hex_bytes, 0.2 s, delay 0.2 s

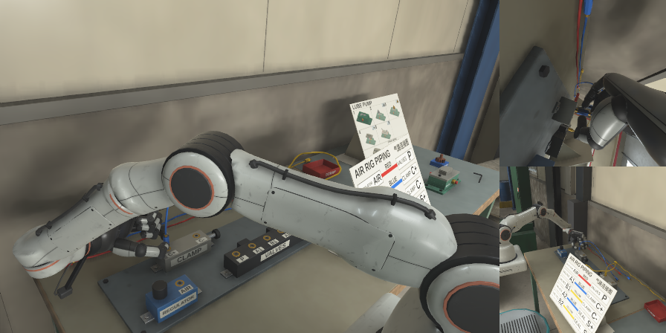R -171 555 736, 92 34 21, -21 -2 98, 7, tips 22 46 154, 26 88 156, 9 61 100, -14 57 86, -31 56 79. Base. Camera 627, 2 42 91, 100 -5 0

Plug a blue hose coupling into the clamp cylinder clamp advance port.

800800800800800800F14800800800800800800800800800801801815806801812800800800
